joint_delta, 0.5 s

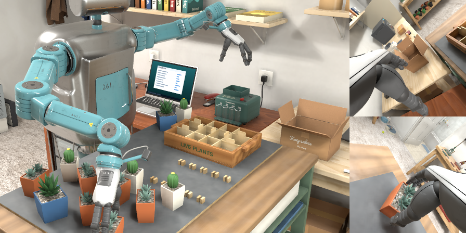R joints 88 58 -89 65 51 -76 85, 577 -566 76, 0 0 -100, 34 -94 0, 84, tips 15 -3 124, 21 96 126, 4 96 125. L joints 92 82 -60 114 80 -81 32, 468 400 264, 0 0 -100, -100 0 0, 96, tips 15 12 123, 21 -106 124, 4 -106 125. Torso joints 301. Base. Camera 1147 -1203 695, -48 79 -37, 85 52 1

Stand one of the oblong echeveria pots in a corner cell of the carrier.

R496499500500499503502491t500505500i500497500m500495500
